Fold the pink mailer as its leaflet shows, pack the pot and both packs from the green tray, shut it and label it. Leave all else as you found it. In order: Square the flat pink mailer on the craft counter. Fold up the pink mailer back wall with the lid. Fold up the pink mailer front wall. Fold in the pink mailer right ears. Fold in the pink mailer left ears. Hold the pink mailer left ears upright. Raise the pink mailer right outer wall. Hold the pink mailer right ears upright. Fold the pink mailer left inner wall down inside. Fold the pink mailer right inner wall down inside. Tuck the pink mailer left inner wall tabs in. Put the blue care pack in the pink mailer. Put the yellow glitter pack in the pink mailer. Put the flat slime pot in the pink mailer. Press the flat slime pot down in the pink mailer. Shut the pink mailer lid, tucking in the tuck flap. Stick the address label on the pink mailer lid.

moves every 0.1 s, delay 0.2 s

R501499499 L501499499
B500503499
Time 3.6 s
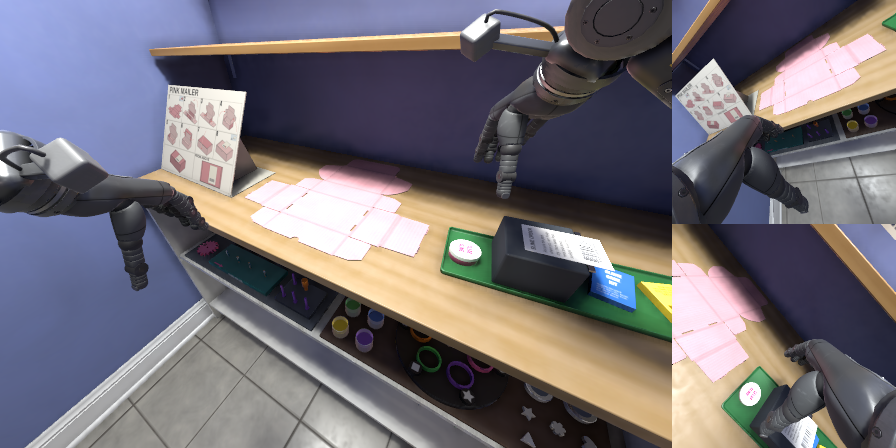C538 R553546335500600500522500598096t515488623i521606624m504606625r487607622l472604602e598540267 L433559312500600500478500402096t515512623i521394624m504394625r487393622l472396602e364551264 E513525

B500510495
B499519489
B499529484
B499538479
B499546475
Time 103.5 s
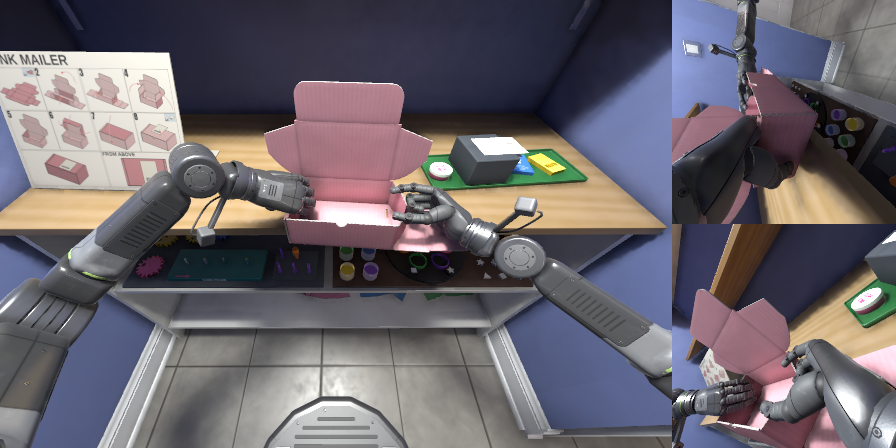C549 R526589337401508510510498599040t524508625i519584626m506543573r490540565l479539558e618593247 L473599347515577562403499525005t514464624i522443625m504444624r488445621l473444609e389589280 E500540

R498499500
R500489500 Lt501485495
R508484499498499495500
R517485497499499490500
R521495495499499484500t499498499i500502500m500500501r500500501l500500501 Lt502485495i499509497m500502499r500501500
R520506495498499480500 L499501499
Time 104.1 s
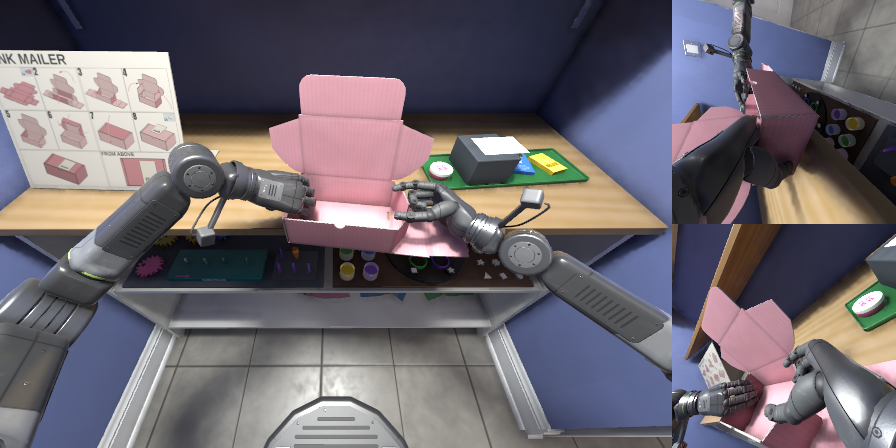C549 R528585336401513509509500600043t515507625i515586625m506543573r490540565l479539558e622584246 L473599346516577562403499526005t514463623i522443625m504443624r487445621l473444609e389589278 E500540

R514517497498499476500t500499500 L499501499500500499500
R507523500498500476500
R502517501499500484500 Lt501486495r501503499
hold
R499501499500500499500
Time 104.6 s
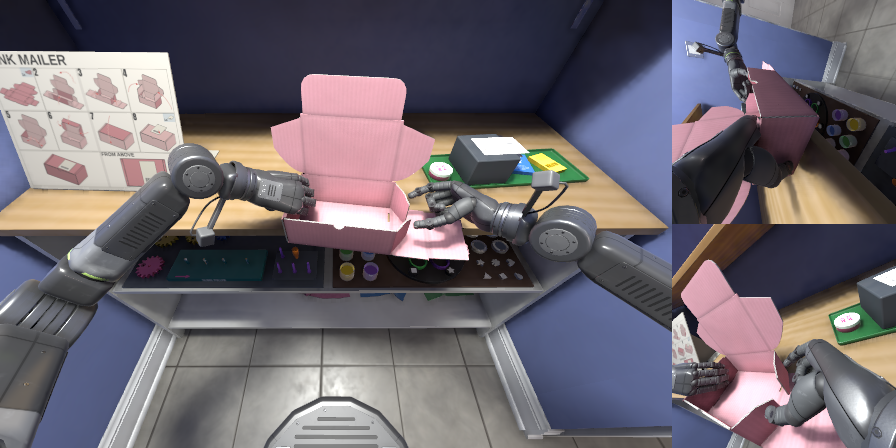C549 R536593336412548507508500600045t515506624i515588625m506543574r490540566l478539559e625577246 L473599346517577562403500526005t514463624i521443625m504443624r487444621l473444609e389589278 E500540

hold
hold
R493504494500504500500t500495500i500505500
R486508490500507500500
R480506492500506500500
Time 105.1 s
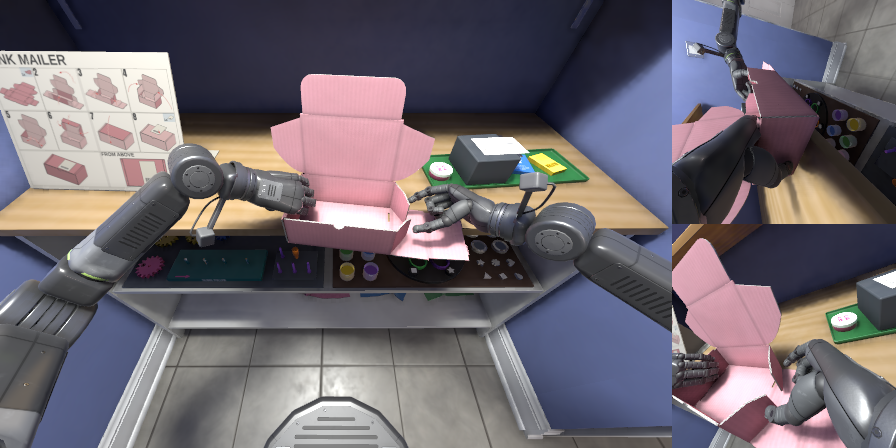C549 R536594335414550508509500600045t515506625i515588625m506543574r490540566l478539559e625577246 L473599346517577562403500526005t513463624i521443625m504443624r488445621l473444609e389589278 E500540

R478503499
R477501503
R478501503
R479501501500500501500
R479501501501500503500 L500501499
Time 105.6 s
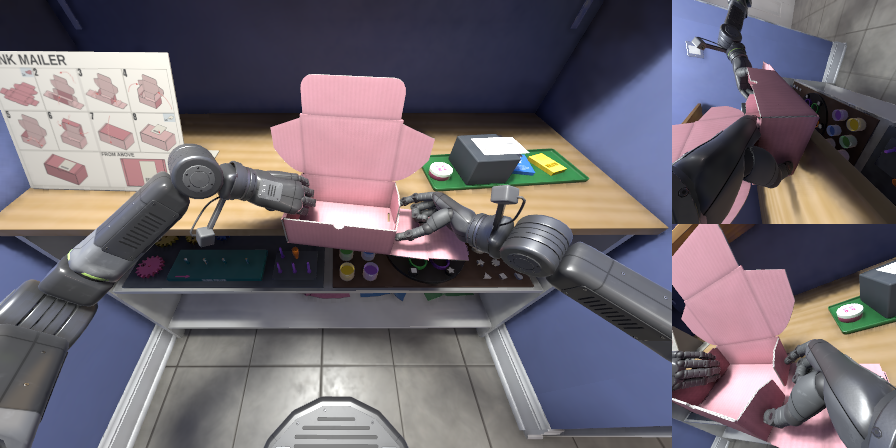C549 R526596334414550513515500599052t514501625i515593625m506543574r490540566l478539559e619586251 L473599346517577562403500526005t513463624i521443625m504443624r488445621l473444609e389589278 E500540

R481501501501500504500
R483500502
R485500503500500503500t502499499
R487500502500499503500
R491500499500498502500i501501500
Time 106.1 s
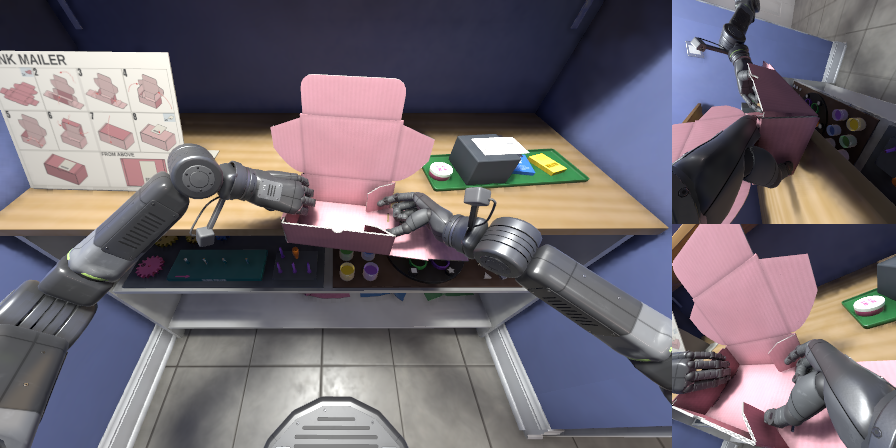C549 R517597336412546514515500599051t514502625i515592625m506543574r490540566l478539559e613594255 L473599346517577562403500526005t513463624i521443625m504443624r488445621l473444609e389589278 E500540

R496500496501497500500t501498500e503495502
R499499496501497500500e504493501
R502499498500499500500
R513497498499501499500t500498500i500501500
R525495496499503497500t499498500
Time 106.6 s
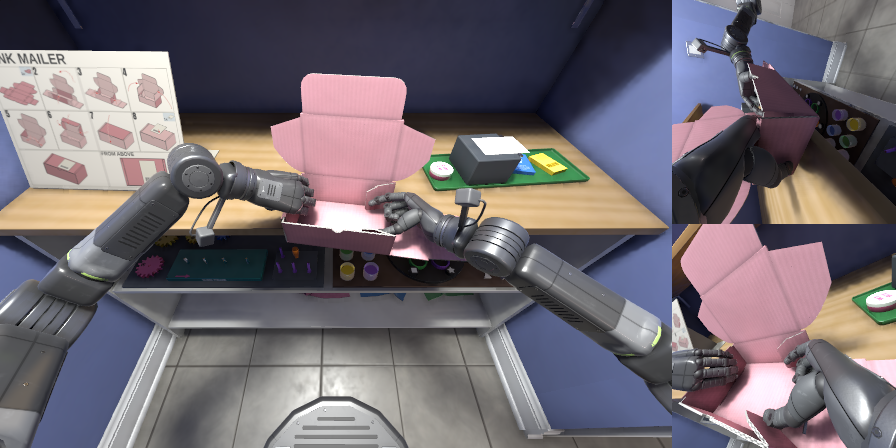C549 R514597335411544511512500599052t516501624i516592625m506543574r490540566l478539559e614593256 L473599346517577562403500526005t513463624i521443625m504443624r488445621l473444609e389589278 E500540

R534492494500502496500
R537490493500501496500i499501500
R539487492500501497500t499500500
R538486492500501498500t500501500
R524491494500500499500i500499500
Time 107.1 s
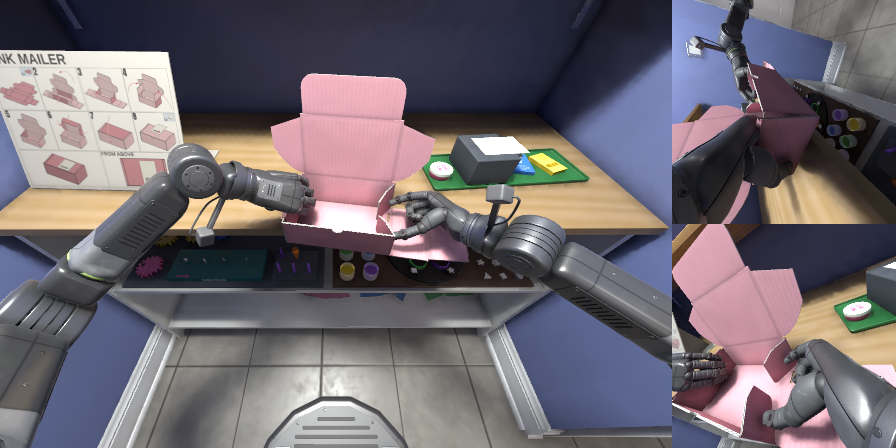C549 R529594333413548513515500599054t515499624i515593626m506543574r490540566l478539559e624580246 L473599346517577562403500526005t513463624i521443625m504443624r488445621l473444609e389589278 E500540

Rt500501500
hold
hold
hold
hold
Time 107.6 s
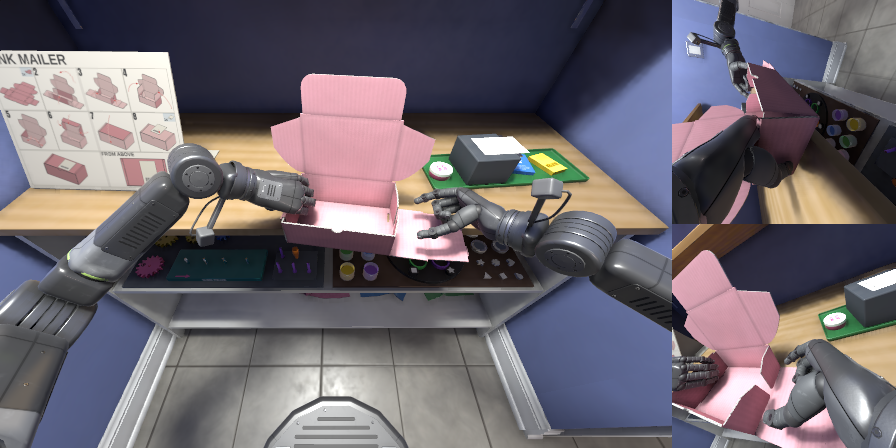C549 R537591331414550513515500599053t515500624i515593626m506543574r490540566l478539559e627573242 L473599346517577562403500526005t513463624i521443625m504443624r488445621l473444609e389589278 E500540

hold
R499498498
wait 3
R512493495499500494500t500495500i500506500
R524486491498500488500t500498500i500503500
R530482490498501485500t500493500i500507499
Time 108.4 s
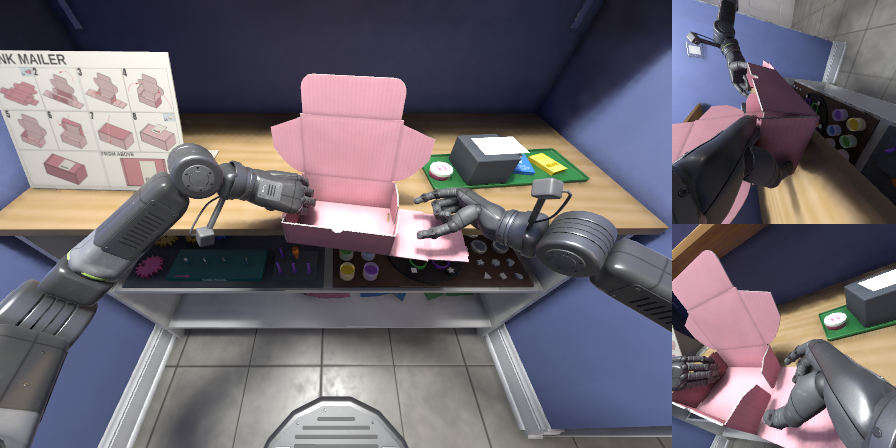C549 R538591331415550513515500599053t515500624i515593626m506543574r490540566l478539559e628571241 L473599346517577562403500526005t513463624i521443625m504443624r488445621l473444609e389589278 E500540

R529484490499500486500t500497500i500502500
R526489492503497487500t500493499i500507499
R523494494508493488500t500494499i500506499
R519500496514488490500
R515505497517486492500
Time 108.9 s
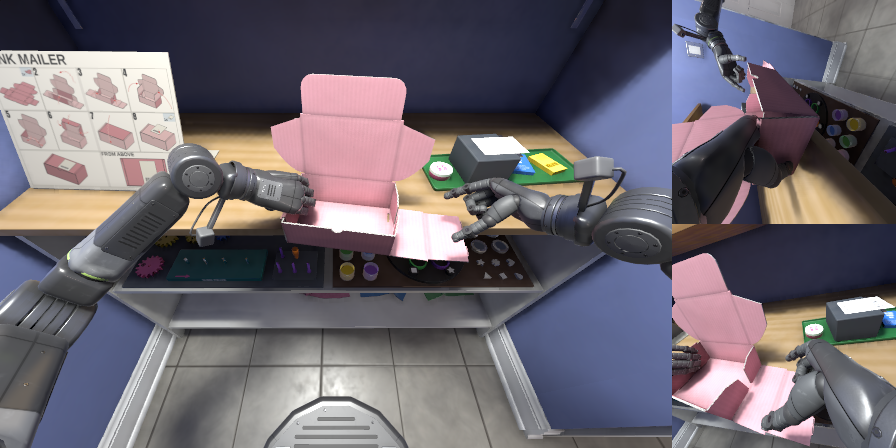C549 R553585327429569513513495599066t515492624i515602625m506543574r490540566l478539559e631558232 L473599346517577562403500526005t513463624i521443625m504443624r488445621l473444609e389589278 E500540

R513506499518486493500
R511506500516487494500
R510505501515488495500
R509505501514488495500
R509505500515488494500
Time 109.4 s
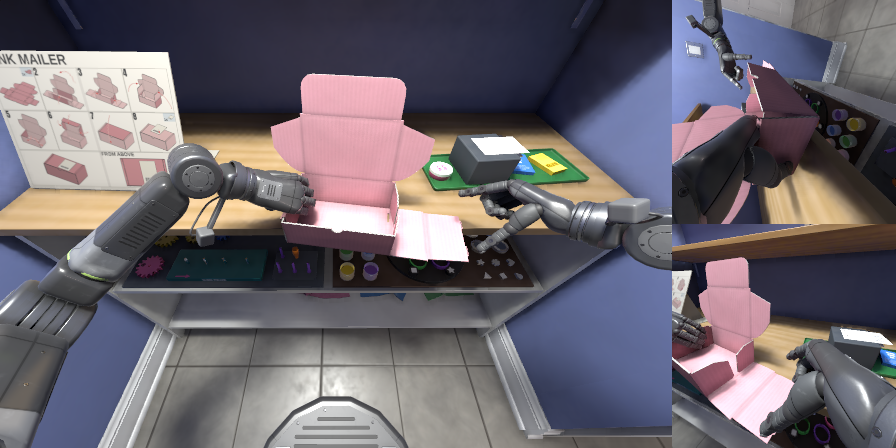C549 R561588326435574517488468594071t515488623i515604624m506543574r490540566l478539559e631553227 L473599346517577562403500526005t513463624i521443625m504443624r488445621l473444609e389589278 E500540

R509505501516488494500
R510504501516487494500
R507503502513489496500
R504501501509493497500
R502501500506495498500
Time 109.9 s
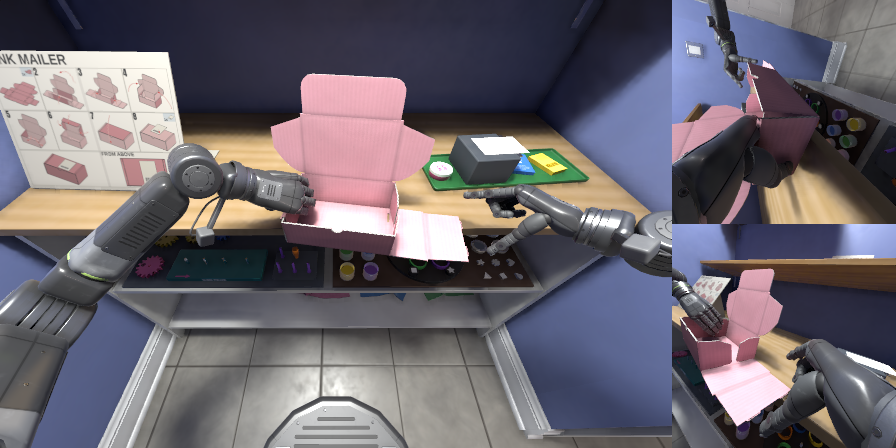C549 R566591327438575523466448578071t515488623i515604624m506543574r490540566l478539559e631555228 L473599346517577562403500526005t513463624i521443625m504443624r488445621l473444609e389589278 E500540

R502500500505496498500e499504502
R503501500505496498500e500510500 Le499497499
R503501500506496498500e500512498
R503501499506496498500
R503501499506496498500
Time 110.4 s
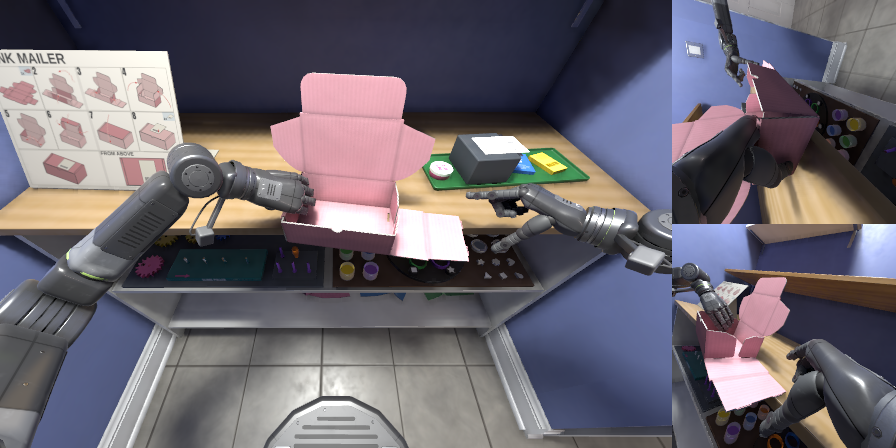C549 R568592328439575525457442569071t515488623i515604624m506543574r490540566l478539559e631557229 L473599346517577562403500526005t513463624i521443625m504443624r488445621l473444609e388588278 E500540

R504500500506496498500
R505500502509492497500e497525502
R509502503516486494500e491549508
R513505505522482492500e485561513
R514505505524481491500e480557520
